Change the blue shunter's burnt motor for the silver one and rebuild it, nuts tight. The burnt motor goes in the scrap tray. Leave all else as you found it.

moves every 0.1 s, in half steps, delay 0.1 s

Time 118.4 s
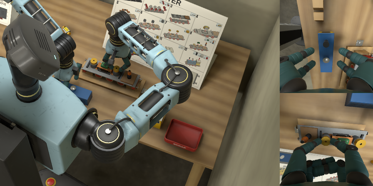C557 R494839499500600500400500505018t520482631i519516632m481481581r481512605e539777437 L451847479500600500535500594054t519535618i519465618m481465618r481535618e396750510

R478498491500348500500
R480498486500350500500
R482498480500352500500
R487498478500352500500e503500497
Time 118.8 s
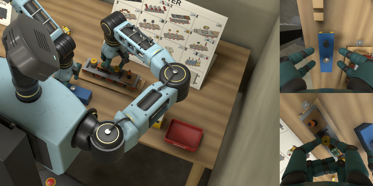C557 R491839498500600500423500436018t520482631i519516632m481481581r481512605e538777437 L451847479500600500535500594054t519535618i519465618m481465618r481535618e396750510

R490498477500350500500e507494494
R497498475500350500500
R501498475500352500500
R504498478500362500500
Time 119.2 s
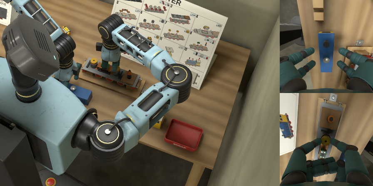C557 R490839494500600500506500400018t520482631i519516632m481481581r481512605e539777436 L451847478500600500535500594054t519535618i519465618m481465618r481535618e396750510

R507498481500380500500
R505498487500418500500
R503498493500454500500
hold
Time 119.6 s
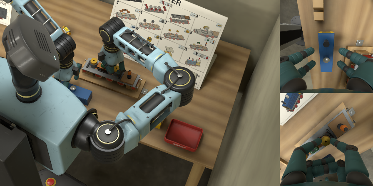C557 R491839491500600500556500417018t520482631i519516632m481481581r481512605e541777434 L451847478500600500535500594054t519535618i519465618m481465618r481535618e396750510

hold
hold
hold
Rt500492500i500510500
Rt500488499i500511499
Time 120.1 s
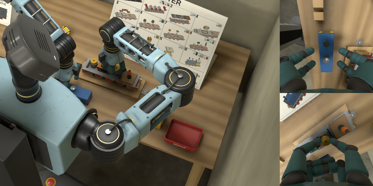C557 R491839491500600500559500419019t520481631i519517632m481481581r481512605e541777434 L451847478500600500535500594054t519535618i519465618m481465618r481535618e396750510

Rt500485499
Rt500496500
Rt499504501i500500499
Rt499508501i500497500
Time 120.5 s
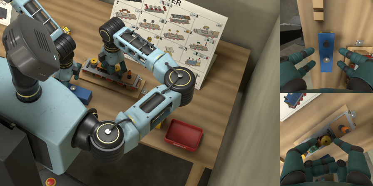C557 R491839491500600500559500419038t519471631i519526631m481481581r481512605e541777434 L451847479500600500535500594054t519535618i519465618m481465618r481535618e396750510

hold
Rt500503500
Ri500499500
Rt500501500
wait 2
R497496503500536500500e496492505
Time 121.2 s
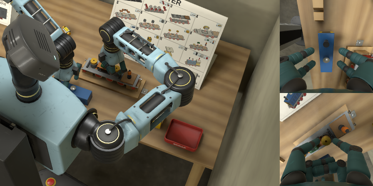C557 R491839491500600500559500419029t519477631i519523631m481481581r481512605e541777434 L451847479500600500535500594054t519535618i519465618m481465618r481535618e396750510

R494494509502572501500
R494490515502608501500
R496490520500630500500
R500490522500642500500e488496515
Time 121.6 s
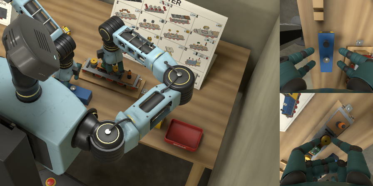C557 R490838493500600500522500402029t519478631i519523631m481481581r481512605e540777435 L451847479500600500535500594054t519535618i519465618m481465618r481535618e396749510

R505490521500646500500e489494513
R507492520500648500500e490494509
R512496518500650500500e493498506
R516498513500650500500e499502504
